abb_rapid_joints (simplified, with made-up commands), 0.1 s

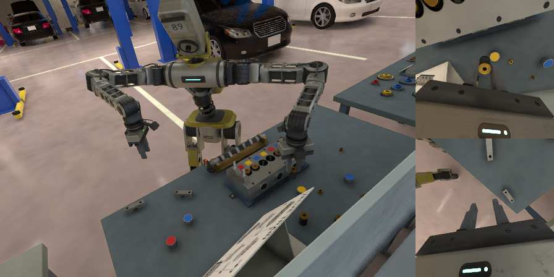R joints 108 31 -107 96 -75 82 -42, 456 -116 221, 0 0 -100, 97 24 0, 35. L joints 108 84 -117 101 -90 80 -140, 379 455 141, 1 1 -100, -39 92 0, 26. Torso joints 456. Base. Camera 1043 408 758, -76 -31 -57, -29 95 -14
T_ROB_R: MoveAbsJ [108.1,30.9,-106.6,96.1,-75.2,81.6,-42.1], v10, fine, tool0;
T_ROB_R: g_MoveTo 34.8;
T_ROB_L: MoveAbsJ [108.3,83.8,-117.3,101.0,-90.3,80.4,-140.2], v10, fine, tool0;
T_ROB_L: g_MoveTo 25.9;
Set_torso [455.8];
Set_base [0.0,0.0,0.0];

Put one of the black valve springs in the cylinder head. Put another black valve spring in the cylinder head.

T_ROB_L: MoveAbsJ [110.0,90.3,-114.6,114.1,-92.2,85.9,-139.5], v600, fine, tool0;
T_ROB_L: g_MoveTo 16.1;
